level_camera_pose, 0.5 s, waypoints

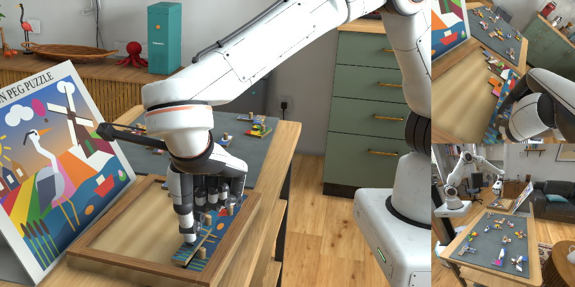R -22 474 803, 0 100 0, 31 0 95, 0, tips 21 53 177, 23 82 178, 9 63 96, -14 59 85, -31 58 77. Base. Camera 1301, 1 37 93, 100 -3 0
R495619451500600500531500595000t500500500i500500500m500500500r500500500l500500500 B500500500

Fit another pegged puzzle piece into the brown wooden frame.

R495620450t501505499i501496498l501500500
